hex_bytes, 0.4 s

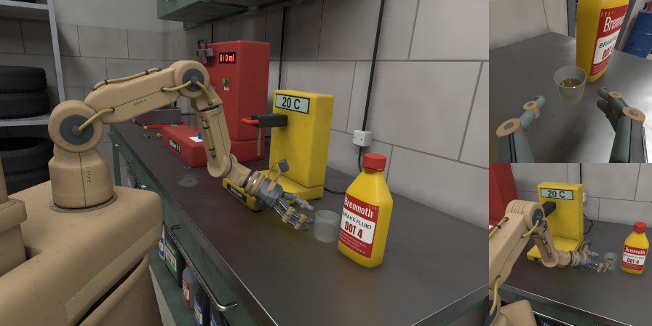R 156 315 661, 88 41 -26, -28 0 -96, 72, tips 0 -43 122, 10 44 123, -10 44 123. Camera 1244, 1 29 96, 100 -4 0

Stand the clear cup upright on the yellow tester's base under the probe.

81A8079EB8008008006238007FE8078007E58068007E5806
